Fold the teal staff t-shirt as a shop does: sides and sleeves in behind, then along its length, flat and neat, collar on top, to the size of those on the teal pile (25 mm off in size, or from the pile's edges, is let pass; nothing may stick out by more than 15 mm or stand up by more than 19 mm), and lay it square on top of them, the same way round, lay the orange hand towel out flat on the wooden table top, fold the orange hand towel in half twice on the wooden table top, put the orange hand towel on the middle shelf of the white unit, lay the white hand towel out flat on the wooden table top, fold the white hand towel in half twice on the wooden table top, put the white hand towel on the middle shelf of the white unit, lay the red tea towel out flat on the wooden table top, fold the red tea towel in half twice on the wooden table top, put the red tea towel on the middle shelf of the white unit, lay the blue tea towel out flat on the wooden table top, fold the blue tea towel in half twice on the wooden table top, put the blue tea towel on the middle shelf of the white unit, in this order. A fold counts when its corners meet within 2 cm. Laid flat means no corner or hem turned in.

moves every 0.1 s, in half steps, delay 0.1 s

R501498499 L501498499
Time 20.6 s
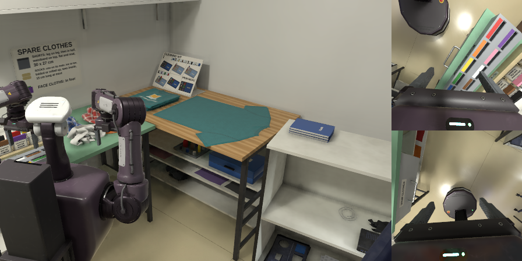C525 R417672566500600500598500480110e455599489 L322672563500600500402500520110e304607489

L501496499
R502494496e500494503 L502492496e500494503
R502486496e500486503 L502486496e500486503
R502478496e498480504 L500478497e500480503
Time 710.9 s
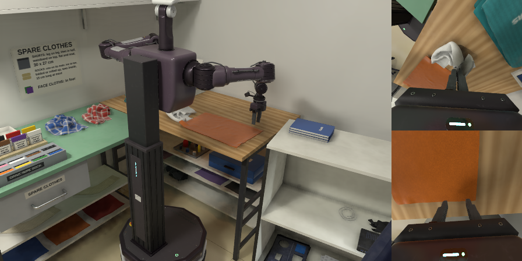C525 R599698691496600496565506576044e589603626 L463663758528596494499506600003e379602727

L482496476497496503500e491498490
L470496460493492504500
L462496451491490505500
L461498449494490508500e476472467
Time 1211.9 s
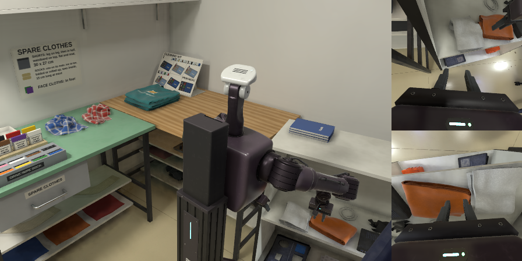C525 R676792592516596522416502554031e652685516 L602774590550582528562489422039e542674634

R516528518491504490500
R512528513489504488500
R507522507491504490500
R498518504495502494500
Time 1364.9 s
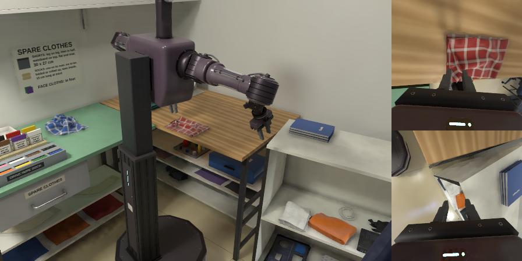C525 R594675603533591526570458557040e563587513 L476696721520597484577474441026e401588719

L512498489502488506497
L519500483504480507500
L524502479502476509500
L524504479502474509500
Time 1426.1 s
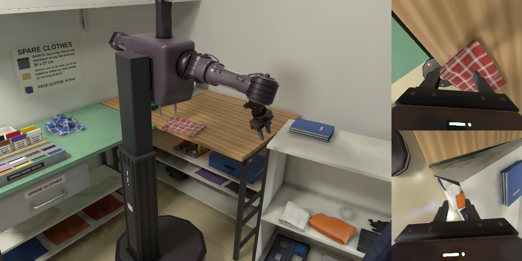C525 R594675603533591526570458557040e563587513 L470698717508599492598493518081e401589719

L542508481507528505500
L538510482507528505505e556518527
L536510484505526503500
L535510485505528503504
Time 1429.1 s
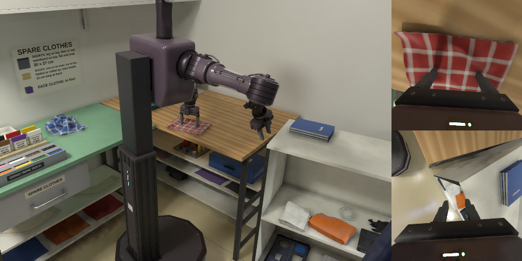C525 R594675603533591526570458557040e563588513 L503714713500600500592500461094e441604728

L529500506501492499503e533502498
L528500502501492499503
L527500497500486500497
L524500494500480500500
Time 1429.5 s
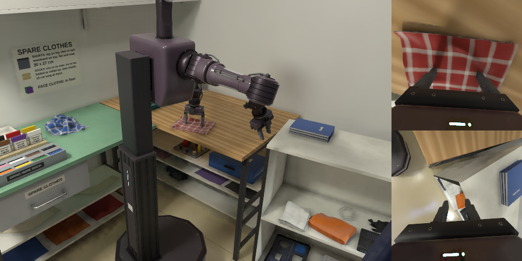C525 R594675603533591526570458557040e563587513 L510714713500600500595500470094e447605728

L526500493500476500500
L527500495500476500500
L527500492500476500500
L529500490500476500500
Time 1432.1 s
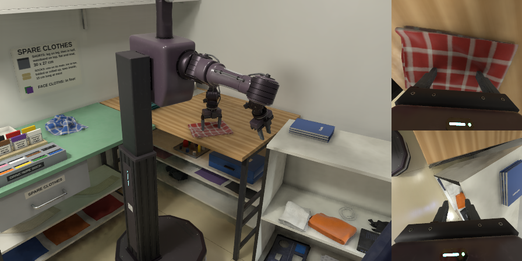C525 R594675603533591526570458557040e563587513 L535714700499600500592500539096e469615718

L521500476500478500500
L520500477500476500500
L520500477499476499500
L520500477500478500500e524504484
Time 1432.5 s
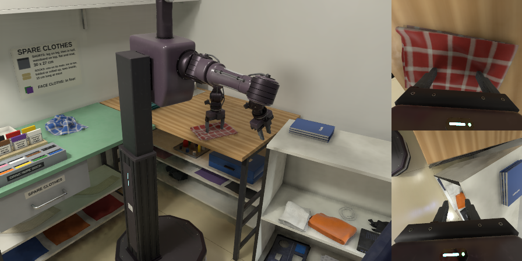C525 R594675603533591526570458557040e563587513 L540714694500600500582500557096e474617715

L517500477500478500500e526502485
L518500476500478500500
L517500477500480500500
L516500475500482500500
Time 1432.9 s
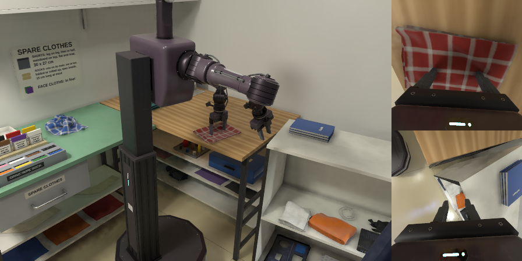C525 R594675603533591526570458557040e563587513 L545714689499600500572500569096e479618712

L514500471500486500500
L513500467500490500500
L511500464499492499500
L508500464499492499500
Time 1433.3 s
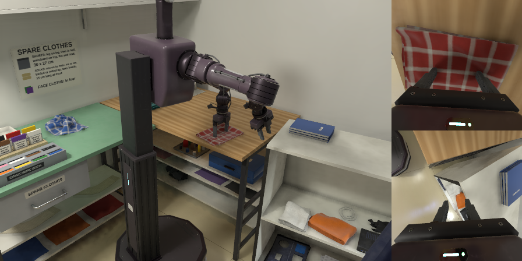C525 R594675602533591526570458557040e563587513 L548714682500600500566500575096e483620708

L505500466500490500500
L502500469500492500500
L497500473500494500500
L493500477
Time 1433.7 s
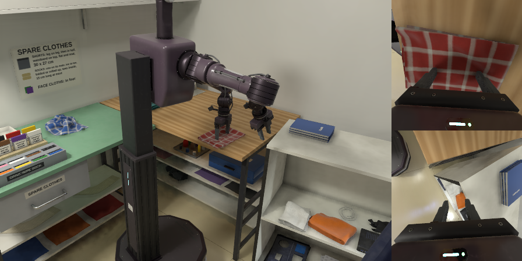C525 R594675603533591526570458557040e563587513 L548714675500600500562500579096e485621705

L491500478
L490500480
L489500478
L488500481
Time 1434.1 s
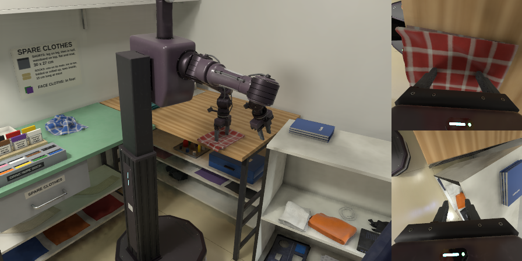C525 R594675603533591526570458557040e563587513 L547714671500600500562500578096e485622704

L488500481
L487500482
L488500487
L491500492
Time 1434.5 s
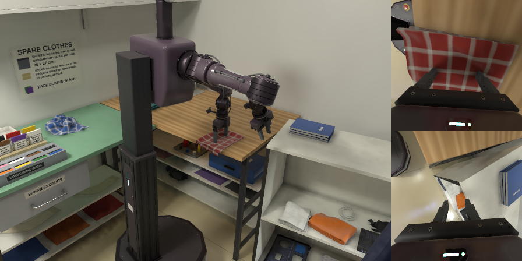C525 R594675603533591526570458557040e563587513 L545714667500600500562500578096e484623703

L493500495
L496500498
hold
hold
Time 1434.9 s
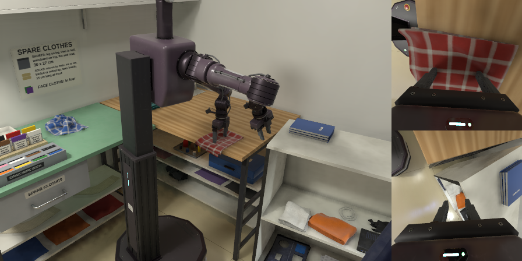C525 R594675603533591526570458557040e563587513 L545714667500600500562500578096e484624703

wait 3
L497498500
L497494500
L499488501e505488503
L499482501500500500493e508482506
L496478501503502497494e507480507
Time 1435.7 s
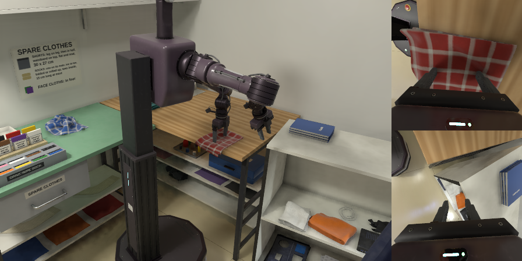C525 R594675603533591526570458557040e563587513 L545711667500600500562500578096e485621704

L493476501504504496485e505478512
L488472505504506496500e503472516
L480472507507508496479e502466520
L474468513507510496500e497460527
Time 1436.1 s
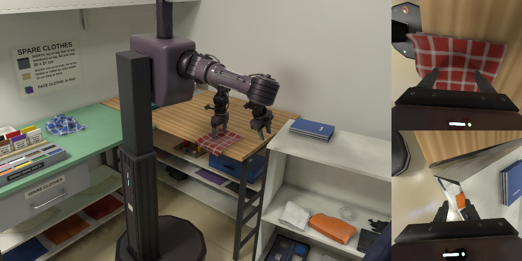C525 R594675603533591526570458557040e563587513 L542706668503600504565495575074e485615708

L466466516506510495490e491456529
L459464520506508495500e487448533
L453460520507508496491e488440532
L446458524507508496500e484436530
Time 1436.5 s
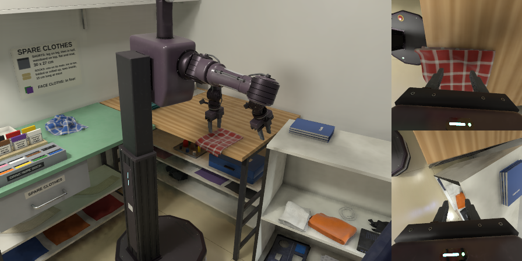C525 R594675603533591526570458557040e563587513 L534698672507599509570488570054e482604716

L446456524507508496496e477438531
L452464521506508498500e479452521
L464474516504506499500e485458516
L480486510501502499500e493474507
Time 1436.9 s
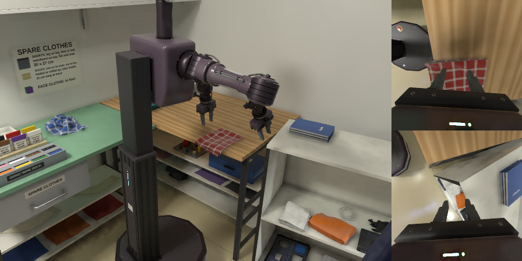C525 R594675603533591526570458557040e563587513 L524690676510599513574483566050e477592721

hold
L497498500
hold
B499500500
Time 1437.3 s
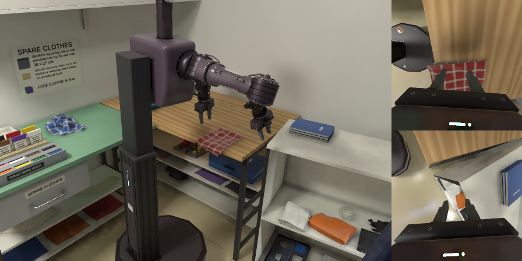C525 R594675603533591526570458557040e563588513 L524690677510599513573483566050e477591722

B493501504
B482502510
B469502517
B457503523
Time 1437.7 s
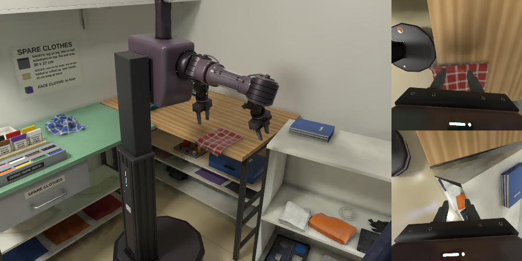C525 R586675603532591527568458560040e559587511 L513690674510599514571484569050e467591718

B448504528
B442504531
B439504533
B438504534
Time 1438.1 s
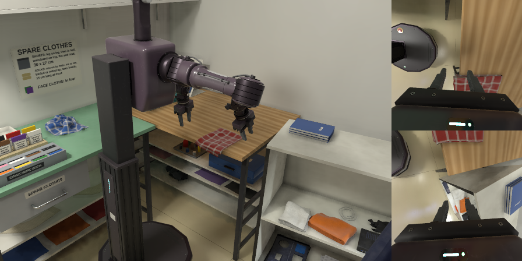C525 R566674599530591530563457565040e547587506 L488690664509599515565483574050e436591703

B441503533
B446503530
B454503525
B463503520
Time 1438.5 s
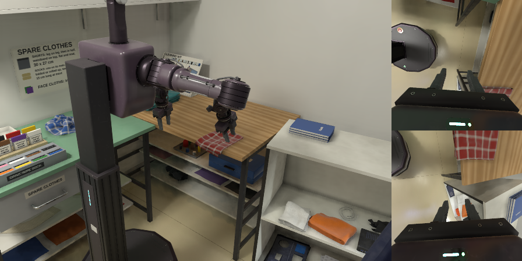C525 R546674594527590533557457571040e536588501 L462689652508599515558483580050e407591686

B475502514
B488501506
hold
hold
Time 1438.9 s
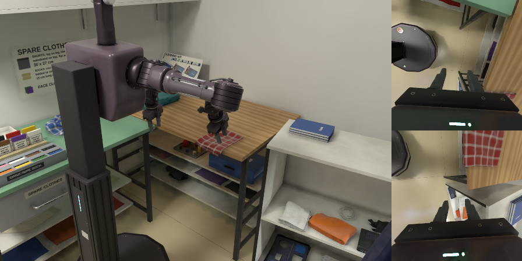C525 R541675593526590534555457572040e533588499 L455690648507599516556483581050e399591681

hold
hold
hold
hold
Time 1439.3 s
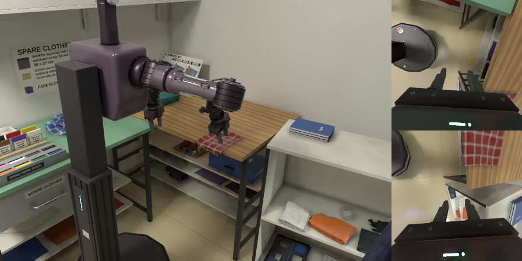C525 R541675593526591533555458572040e533587499 L456690649507599515556483581050e400591681

hold
hold
hold
hold
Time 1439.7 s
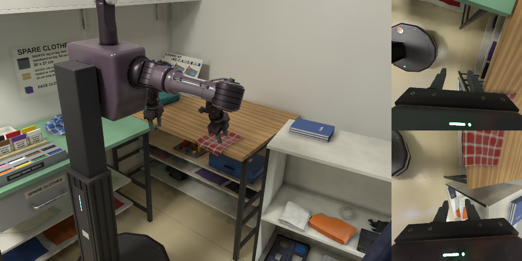C525 R541675593526591533555458572040e533588499 L456690649507599515556483581050e399591681

R496504498e503508503 L496504498e500506500
R496518498e503522503 L496518498e500520500
R497534500e503538503 L497536500e500536500
R497546500e503546503 L499548501e501546499
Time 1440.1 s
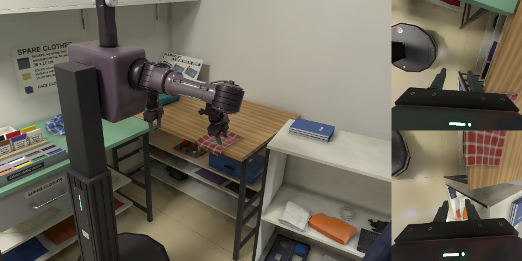C525 R541679593526591533555458572040e533592499 L456694648507599516556483581050e399595681

R500552500e502546506 L499552501e501550499
R499544499e503542503 L497544500e500544500
R497536500e503542503 L496538498e500540500
R496530498e501542501 L496532498e500538500
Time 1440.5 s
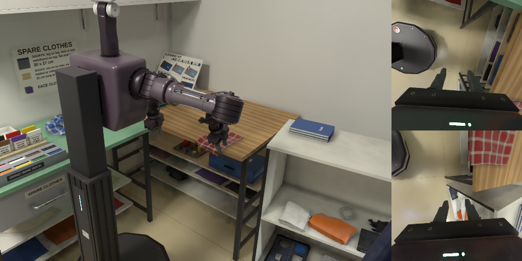C525 R541691593526591533555458572040e533601499 L456706649507599516556483581050e400605681

R497518500e501532501 L497518500e500526500
hold
R497498500
hold
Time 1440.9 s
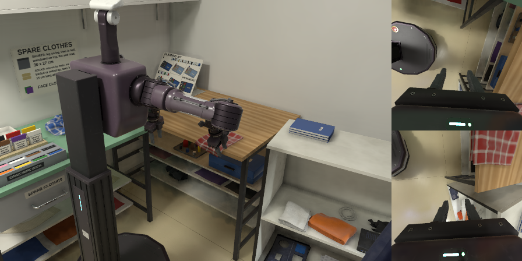C525 R541692593526591534555458572040e533605499 L456707649507599515556483581050e399608681

hold
R496500501
R493502507504502496500 L499500499
R487506512510504491500
R479510519515508484500
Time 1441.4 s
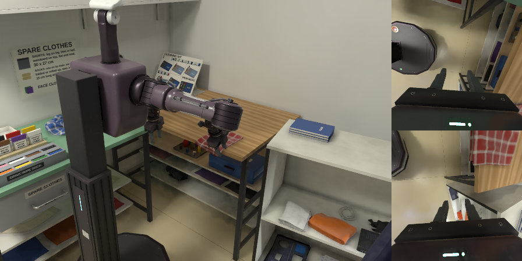C525 R540693595529588536554453570040e533605499 L456707649507599515556483581050e399609681

R473514527520510480503
R471514531522510480500
R474514531521512481500
R479512527519510483500
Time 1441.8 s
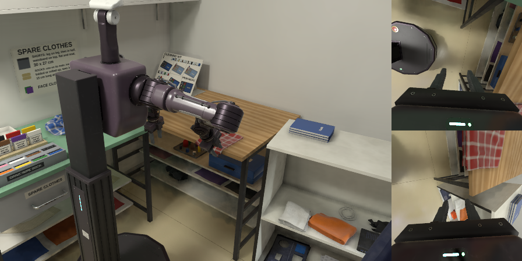C525 R535696600543578545552438559040e534610502 L456707649507599515556483581050e399609681

R482510522516508485500
R485510519514506485504
R485510522514506485500
R485510519514508485500
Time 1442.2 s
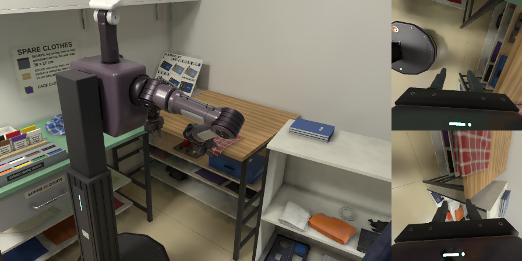C525 R532699605553568550548427548044e536620509 L456707649507599516556483581050e399609681

R485510522514508485500e500580569
R485512522512506487500e490580565
R485510519511506488500e485570559
R482506522511504488500e472572541
